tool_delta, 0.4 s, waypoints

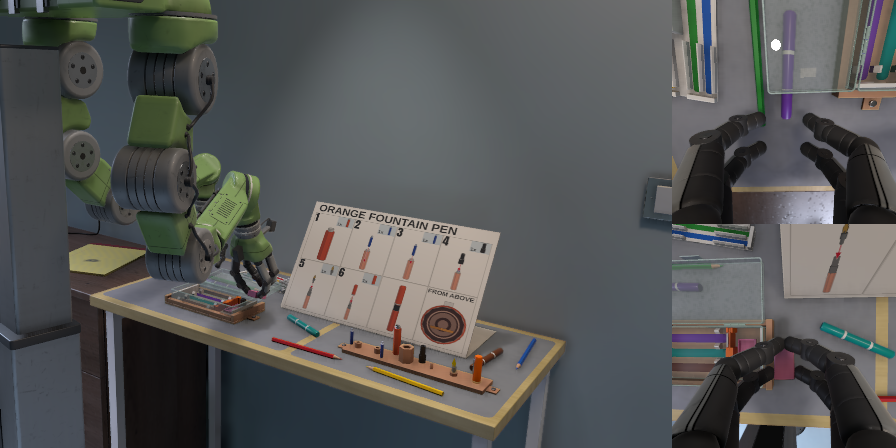R -159 516 1501, 13 94 31, 86 5 -52, 0, tips 18 -6 146, 18 7 146, -18 18 146, -18 -18 146. L -329 545 1753, 0 100 0, -57 0 -82, 39, tips 18 27 147, 18 -28 147, -18 -28 147, -18 27 147. Base. Camera 598, 1 23 97, 100 -4 0

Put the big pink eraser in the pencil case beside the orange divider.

R506464498496487502501t500503499i500496498m500495499r500505499 L501501499500500500501t500500500i500500500m500500500r500500500 B500501500
